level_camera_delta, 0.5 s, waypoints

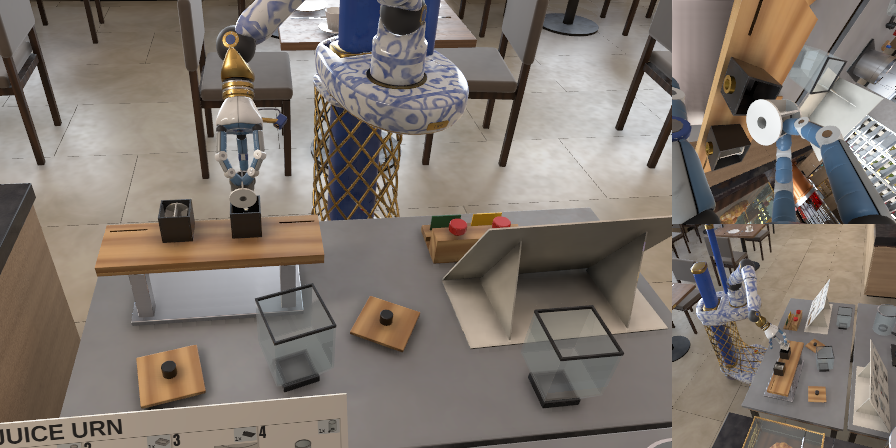R -154 620 920, 8 75 -66, 8 -66 -75, 68, tips 0 -111 129, 6 4 146, -7 4 146. Base. Camera 891, 2 62 79, 100 -3 0

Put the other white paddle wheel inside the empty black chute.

R500512500502500500499t500500500i487499494m513499494
